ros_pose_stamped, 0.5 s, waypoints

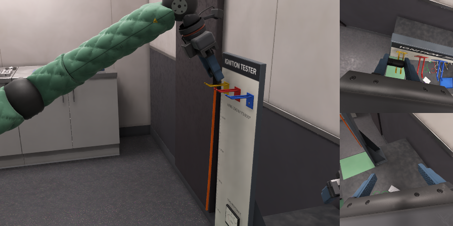R 500 -684 374, 75 10 -65, 32 -92 23, 110. L 780 -342 506, 30 -38 -88, -79 -62 0, 40. Camera -131 -570 689, 89 35 -30, 37 -93 0
right_pose: {position: {x: 0.5003, y: -0.6840, z: 0.3742}, orientation: {x: 0.887, y: 0.199, z: 0.415, w: 0.038}}
right_gripper: {position: 0.1100}
left_pose: {position: {x: 0.7799, y: -0.3422, z: 0.5057}, orientation: {x: 0.870, y: -0.424, z: 0.225, w: 0.109}}
left_gripper: {position: 0.0405}

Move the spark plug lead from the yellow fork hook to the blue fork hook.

right_pose: {position: {x: 0.5003, y: -0.6841, z: 0.3741}, orientation: {x: 0.887, y: 0.199, z: 0.416, w: 0.038}}
left_pose: {position: {x: 0.7783, y: -0.3407, z: 0.5168}, orientation: {x: 0.870, y: -0.424, z: 0.225, w: 0.109}}
left_gripper: {position: 0.0388}
